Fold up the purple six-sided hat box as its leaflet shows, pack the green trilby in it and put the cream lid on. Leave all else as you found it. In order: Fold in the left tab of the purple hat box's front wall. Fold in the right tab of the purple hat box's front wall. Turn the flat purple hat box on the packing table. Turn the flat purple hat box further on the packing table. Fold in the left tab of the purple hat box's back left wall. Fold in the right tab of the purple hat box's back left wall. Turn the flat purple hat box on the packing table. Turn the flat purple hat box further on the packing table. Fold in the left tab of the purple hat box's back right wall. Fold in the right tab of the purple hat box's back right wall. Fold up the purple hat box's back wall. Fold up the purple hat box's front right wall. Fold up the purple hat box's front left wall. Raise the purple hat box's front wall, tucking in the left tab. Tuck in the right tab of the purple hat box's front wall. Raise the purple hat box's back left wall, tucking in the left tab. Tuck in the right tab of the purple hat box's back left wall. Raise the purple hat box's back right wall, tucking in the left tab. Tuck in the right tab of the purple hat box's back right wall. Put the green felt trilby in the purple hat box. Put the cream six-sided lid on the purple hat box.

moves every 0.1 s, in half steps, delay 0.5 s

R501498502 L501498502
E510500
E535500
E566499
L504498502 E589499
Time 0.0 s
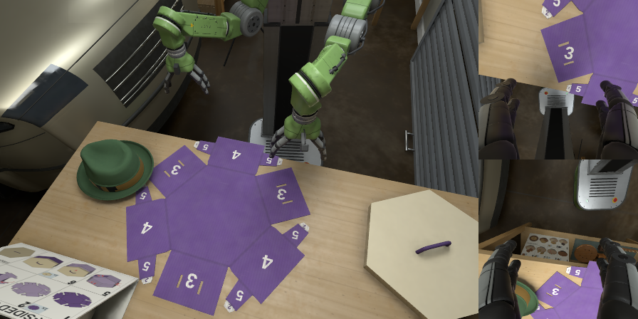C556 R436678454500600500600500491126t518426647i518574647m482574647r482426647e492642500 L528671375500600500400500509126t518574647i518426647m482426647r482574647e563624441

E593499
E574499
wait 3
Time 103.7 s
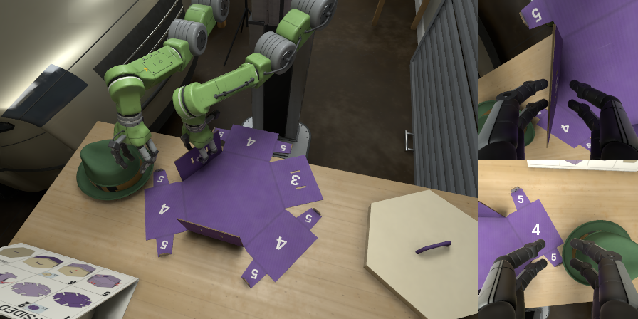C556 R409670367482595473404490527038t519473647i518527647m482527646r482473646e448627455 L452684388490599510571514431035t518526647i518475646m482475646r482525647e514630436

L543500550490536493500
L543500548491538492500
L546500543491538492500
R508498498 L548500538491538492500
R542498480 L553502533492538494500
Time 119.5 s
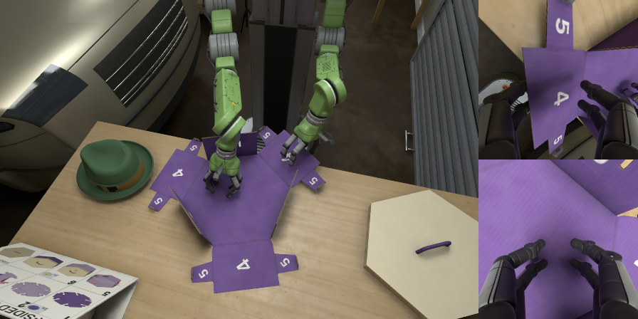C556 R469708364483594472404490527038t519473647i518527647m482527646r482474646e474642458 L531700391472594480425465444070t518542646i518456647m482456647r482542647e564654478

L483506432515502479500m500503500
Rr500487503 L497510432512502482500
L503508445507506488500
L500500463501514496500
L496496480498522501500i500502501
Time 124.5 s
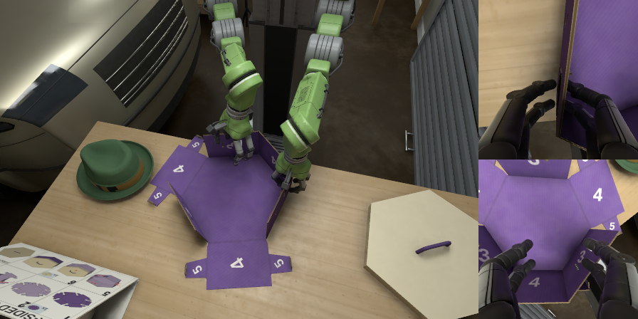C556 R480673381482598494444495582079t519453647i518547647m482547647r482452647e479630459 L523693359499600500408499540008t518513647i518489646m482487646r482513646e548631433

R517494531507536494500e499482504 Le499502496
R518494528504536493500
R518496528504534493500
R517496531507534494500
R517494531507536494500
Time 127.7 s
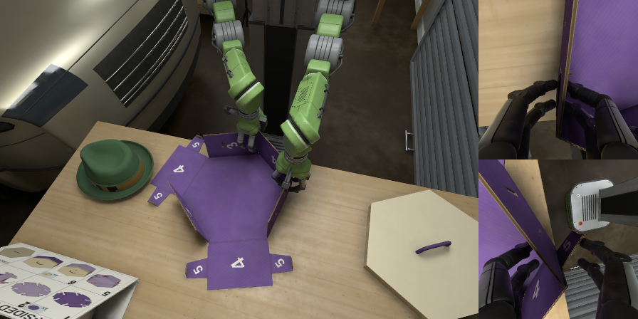C556 R496691404506599515540484590065t519459647i518540647m482540647r482460647e478639470 L523692360499600500408499540005t518512645i518491645m482489645r482510645e548632433

R496498501500486500500t500506500i500495500m500495500r500505500 L566472543502484501500r500512500
R496498499500482500500t500505500i500499500m500495500r500505500 L584494555503480503500r500507500
R496500501500482500500t500504499i500493499m500494499r500506499 L590500560504478505500i500497500
R496498501500482500500t500517494i500473491m500475491r500525491 L590504562503478503500
R496498499498484501500t500529487i500456479m500460480r500540480 L590504560505480503500
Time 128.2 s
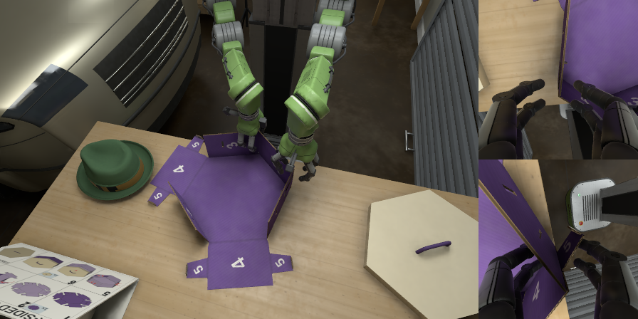C556 R495692404506599514539485591051t519467647i518534647m482533647r482467647e478640471 L525672361499600499408499539050t518534646i518468646m482468646r482532646e549624434

R496498499498484501500t500530486i500460479m500462479r500538479 L582508556505480503500
R496498499500484500500t500515493i500489496m500483492r500514494 L574512549503478503500
R496500499500484500500t500511496i500502504m500481491 L552518537503474503500
R496500499500484500500t500512494i500498501m500477488r500517491 L531520522503468503500
R498498499500486500500t500508496i500500501m500481490r500514493 L515524515501464504500
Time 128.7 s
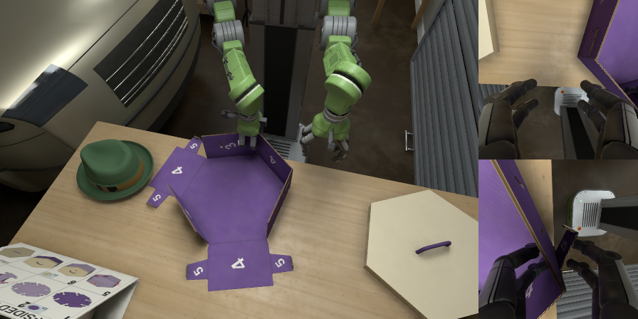C556 R494692404504599516524484596023t519480644i518518643m482514642r482486642e478639470 L547671375495600500403495522067t518542647i518458647m482458647r482542646e559627448

R497498497500486500500t500507496i500494497m500478488r500516491 L507526509501464504500
R498498499500486500500t500505498i500496499m500480490r500514493 L504528505501464504500
R498500499500484500500t500507497i500491496m500476486r500519489 L501526504499464502500
R498500499500484500500t500510495i500486493m500472483r500524485 L501528504499464502500
R498498501502486499500t500513493i500482490m500469479r500528481 L499526504499468504500
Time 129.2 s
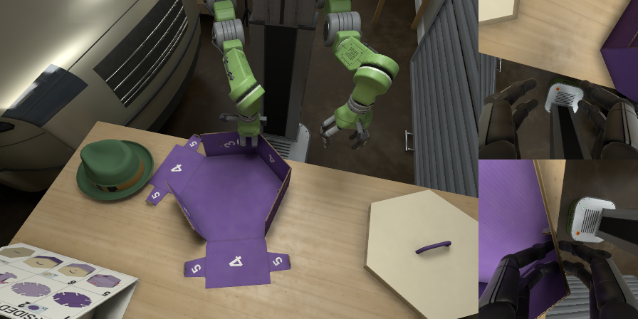C556 R493692403502599515510485598002t518489642i518507641m482511641r482492640e478638469 L561675385490600499400490497068t518542647i518458647m482458647r482542646e565631459

Ri500483491 L499516502499480504500
R501498502500496500500i500484491m500469478 Le499530498
Ri500485492r500528480 Le499522496
hold
Rt500512494
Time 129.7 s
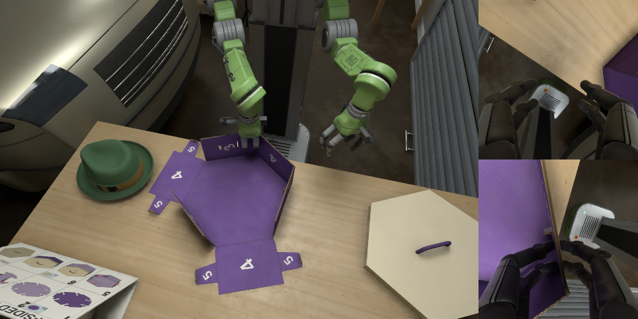C556 R493692402500599515497485599001t518490641i518507641m482511641r482491640e478637468 L562683385488599496407487465068t518542647i518458647m482458647r482542646e566638463

Ri500485493
Ri500486493m500468477
Rr500529479
Rt500511494
Ri500486493
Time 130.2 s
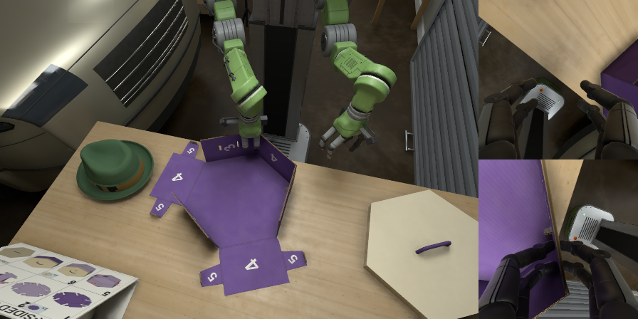C556 R493692402499599515495485599001t518490641i518507641m482511641r482492640e479636468 L562684385487599495410486460068t518542647i518458647m482458647r482542646e566642463

R497500503m500468476
R487500506502492499500t501511495i500487494
R476498509502482499500r500529478
R460498512500472500500
R445500512500466500500
R441500511502462499500t500510495m500468475
R440500507502460499500r500530477
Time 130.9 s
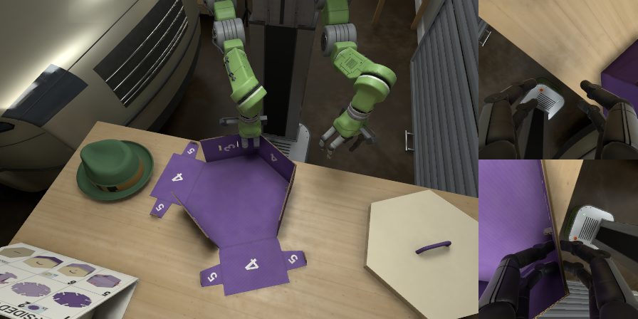C556 R493692402499599515494485599001t518490641i518507641m482510641r482492640e479636468 L562684385487599495410486460068t518542647i518458647m482458647r482542646e566642463

R440498501502460499500i500487494m500467475
R441498496502460501500i500488495
R444500493502462501500
R445500491502462499500m500467474r500530476
R444498487502460499500t500509496
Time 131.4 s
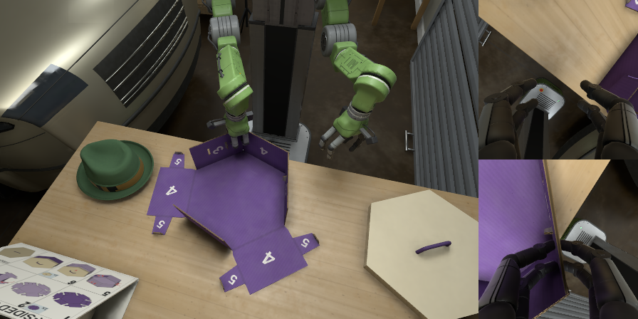C556 R480692404495599514467485593001t518490641i518507641m482510640r482492640e475635471 L562684385487599495410486460068t518542647i518458647m482458647r482542646e566642463

R445498482501460502500
R448498477501460502500
R451500474502462501500
R454498471502462499500i500489495m500467473r500530475
R456498469500460500500
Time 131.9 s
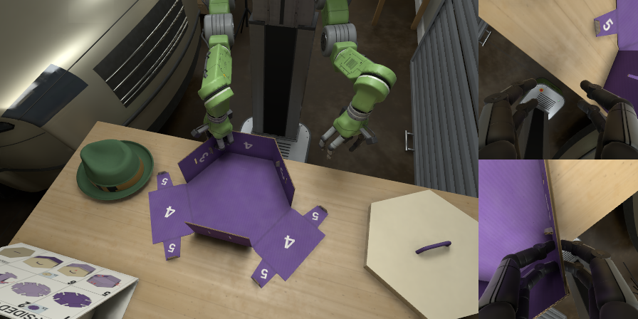C556 R465692401490599512437485576001t518490641i518507642m482510640r482492640e471633472 L562684385487599495410486460068t518542647i518458647m482458647r482542646e566642463

R457500466501460502500r500531475
R462498463501460502500
R465498458501462502500
R469498457500462500500t501508497
R471498456500460500500m500467473r500531475
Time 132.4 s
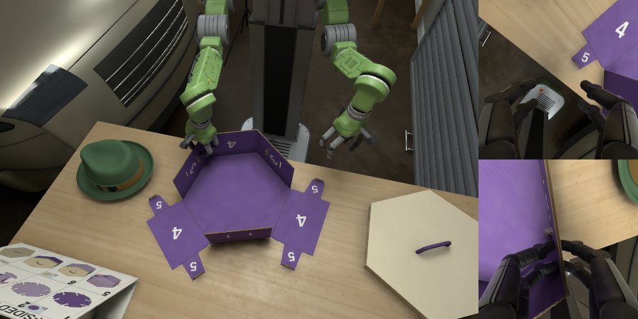C556 R451692394487599507414485549001t518490641i518507642m482510640r482492640e467631467 L562684385487599495410486460068t518542647i518458647m482458647r482542646e566642463

R474498453501460502500m500467472r500531474
R480498452501460502500
R484498451501460502500
R488498449501460502500
R492498448501460502500m500466472
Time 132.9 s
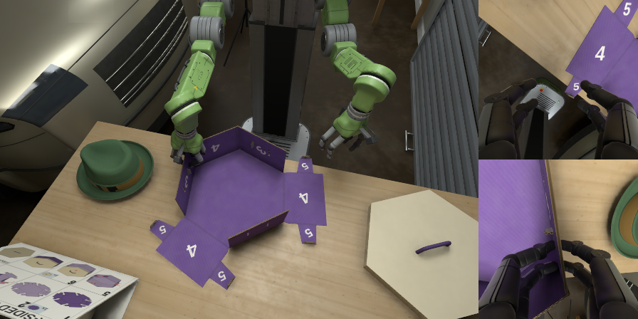C556 R441692382485599502402485516001t518490642i518507642m482510640r482492639e463627458 L562684385487599495410486460068t518542647i518458647m482458647r482542646e566642463

R496500449501462502500
R498498451501462502500t500507497r500532473
R503498460501468502500m500466471
R505498474499476502500
R503498489
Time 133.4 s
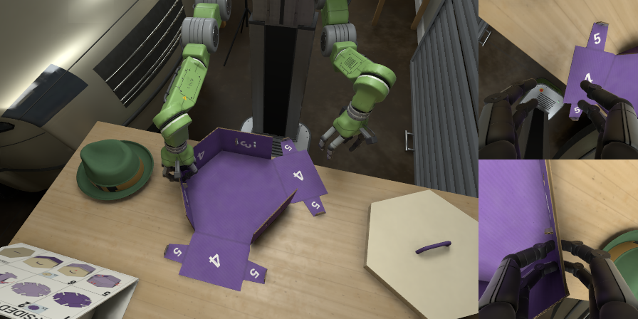C556 R436692368485599497403485480001t519490642i518507642m482510640r482491639e459621447 L562684385487599495410486460068t518542647i518458647m482458647r482542646e566642463

R502498499501496502500r500532472
R501496502501498502500
hold
Rt500505498i500491497m500473480r500526481
Rt500502499i500497499m500489495r500510495
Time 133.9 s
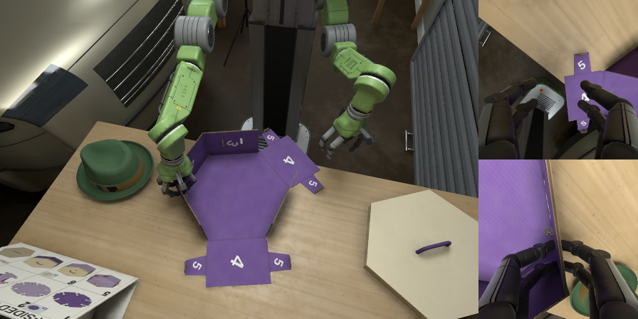C556 R436692357487599493412485455001t518490642i518507642m482510640r482492639e457614437 L562684385487599495410486460068t518542647i518458647m482458647r482542646e566642463

Rt500499500i500501500m500500501r500499500
Rt500499500i500501500m500501500
R502498506t500499500i500502500m500501500r500498500
Rt500498500i500502500m500501499r500498500
Rt500493501i500508501m500506501r500493502
Rt500490503i500513503m500512504r500488505
Rt500490503i500513503m500512504r500489505
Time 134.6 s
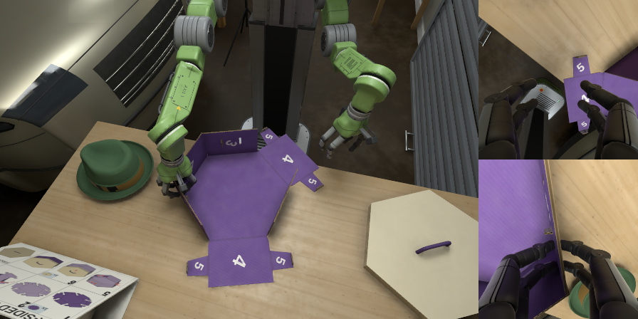C556 R436692357487599492412485454003t518489642i518508642m482511641r482491640e457613436 L562684385487599495410486460068t518542647i518458647m482458647r482542646e566642463

Rt500493503i500510503m500508504r500491504
R499490504t500496502r500495502 L495502505498498501500
R499452502t500497501i500503501m500502501r500496501e500510506 L472522518497492503500e499504504
R501414504i500502500 L445544532496488507500
R511410509498506499500r500498501 L430554541493486510500
